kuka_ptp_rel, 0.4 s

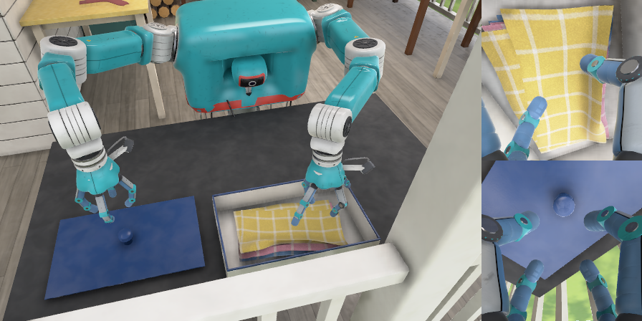R joints 100 67 -89 66 108 -90 19, 571 -408 145, 1 1 -100, 100 0 1, 55, tips 0 -34 123, 34 0 123, 0 34 123, -34 0 123. L joints 101 19 -79 44 -88 83 74, 631 55 89, 17 0 -98, 86 49 15, 46, tips 0 30 123, 93 0 111, 0 -30 123, -93 0 111. Torso joints 327. Base. Camera 1098 -216 719, -72 13 -69, 20 98 -3

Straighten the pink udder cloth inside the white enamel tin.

R: GRIP(55.5)
L: PTP_REL {A1 0.92, A2 -2.02, A3 0.83, A4 -2.75, A5 2.08, A6 3.49, A7 -7.37}
L: GRIP(46.1)
L: SET_index({index_x -0.8, index_y 0.0, index_z 1.3})
